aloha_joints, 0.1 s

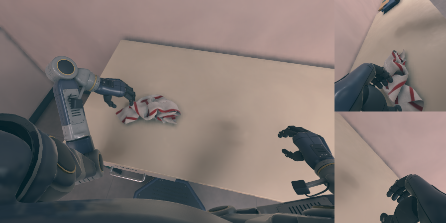R joints 83 -8 -18 125 53 -93 -66, 347 -343 936, 38 0 -93, 90 25 37, 37, tips 15 21 124, 21 73 125, 4 72 125, -12 73 122, -27 76 110. L joints 49 21 -21 104 54 -115 -68, 391 264 919, 2 -4 -100, -41 91 -5, 52, tips 15 -14 124, 21 -80 125, 4 -81 125, -13 -81 122, -28 -83 109. Torso joints 606. Base. Head 12 60. Camera 97 14 1450, 49 10 -87, 21 -98 0
[0.861, 0.368, -0.361, 1.815, 0.937, -2.011, -1.183, 0.54, 0.015, -0.014, 0.124, 0.021, -0.080, 0.125, 0.004, -0.081, 0.125, -0.013, -0.081, 0.122, -0.028, -0.083, 0.109, 1.448, -0.143, -0.318, 2.185, 0.933, -1.629, -1.154, 0.38, 0.015, 0.021, 0.124, 0.021, 0.073, 0.125, 0.004, 0.072, 0.125, -0.012, 0.073, 0.122, -0.027, 0.076, 0.110, 0.606, 0.000, 0.000, 0.000, 0.211, 1.048]

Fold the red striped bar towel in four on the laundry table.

[1.028, 0.485, -0.554, 1.679, 1.033, -2.008, -1.288, 0.54, 0.015, -0.014, 0.124, 0.021, -0.080, 0.125, 0.004, -0.081, 0.125, -0.013, -0.081, 0.122, -0.028, -0.083, 0.109, 1.448, -0.144, -0.318, 2.184, 0.932, -1.628, -1.156, 0.38, 0.015, 0.021, 0.124, 0.021, 0.073, 0.125, 0.004, 0.073, 0.125, -0.012, 0.073, 0.122, -0.027, 0.076, 0.110, 0.607, 0.000, 0.000, 0.000, 0.210, 1.046]
